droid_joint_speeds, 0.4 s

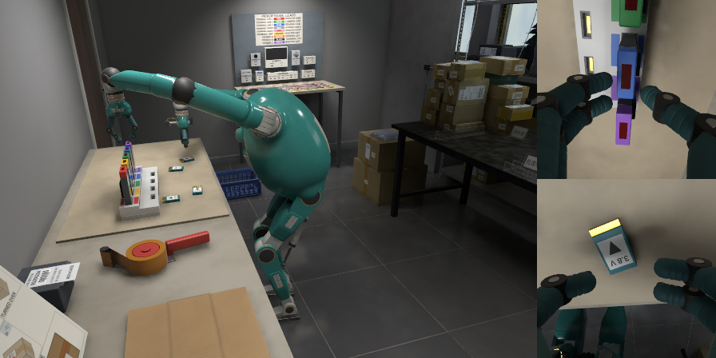R joints 103 57 -59 116 -85 99 -17, 435 -102 84, 1 1 -100, 16 -99 -1, 46, tips 0 -34 133, 12 29 131, -12 30 131. L joints 139 54 -103 55 -59 97 39, 620 220 225, -3 -1 -100, 98 19 -3, 24, tips 0 21 145, 12 -20 146, -12 -20 146. Torso joints 398. Base. Camera 160 1725 637, -6 -92 -38, -100 8 -3

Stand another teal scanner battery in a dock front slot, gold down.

[-0.05, -0.21, -0.10, -0.14, -0.18, -0.06, -0.68, 0.65, 0.000, 0.001, -0.002, 0.000, 0.001, -0.001, 0.000, 0.001, -0.001, 0.00, 0.00, 0.00, 0.00, 0.00, 0.00, 0.00, 0.81, 0.000, 0.000, 0.000, 0.000, 0.000, 0.000, 0.000, 0.000, 0.000, 0.000, 0.000, 0.000, 0.000]
